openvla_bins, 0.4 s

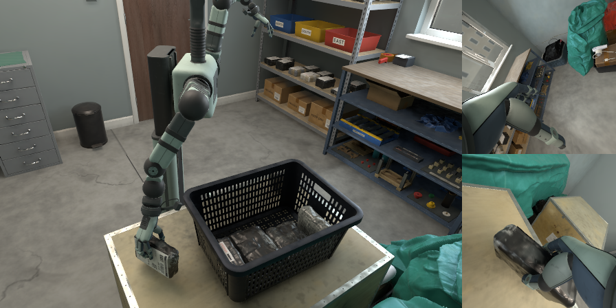R -242 305 1005, 24 80 54, -53 58 -62, 48, tips 12 13 104, 17 74 108, 3 73 105, -11 73 102. L 165 -639 1669, -4 84 55, -100 -8 4, 81, tips 13 10 103, 18 -89 104, 3 -89 105, -11 -90 102. Base. Camera 927, 4 -84 -55

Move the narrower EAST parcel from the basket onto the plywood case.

127 150 141 138 133 122 104 128 128 128 128 128 128 128 128 128 128 128 128 128 128 128 128 128 128 255 128 128 128 128 128 128 128 128 128 128 128 128 128 128 128
